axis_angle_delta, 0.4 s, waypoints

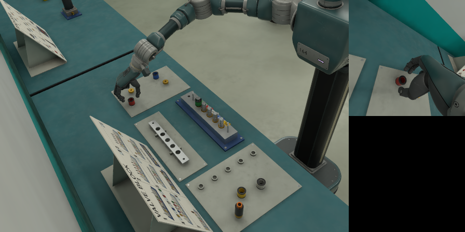R 652 -424 846, 0 0 -100, 94 -34 0, 47, tips 15 16 124, 24 78 125, 6 78 125, -10 41 66, -21 39 60. Base. Camera 957 577 1733, -31 -63 -71, -84 54 -11

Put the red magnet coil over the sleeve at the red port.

position: 0.0 -0.1 -1.8; gripper: 3.3; thumb: 0.0 0.7 0.0; index: 0.0 -0.8 0.0; middle: 0.0 -0.8 0.0; ring: 0.0 0.0 -0.1; little: 0.0 0.0 0.0
base: 0.0 0.0 0.0
